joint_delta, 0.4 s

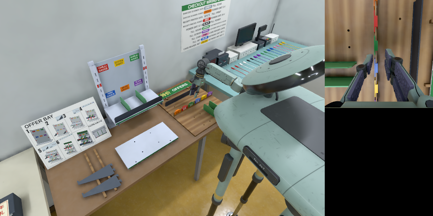R joints 58 90 -77 82 -77 98 -75, 773 -115 122, -4 26 -96, 98 20 1, 27. Torso joints 616. Base. Camera -163 526 983, 69 -28 -66, -41 -91 -5

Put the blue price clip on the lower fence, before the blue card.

R517492487465483502444500 B500500500
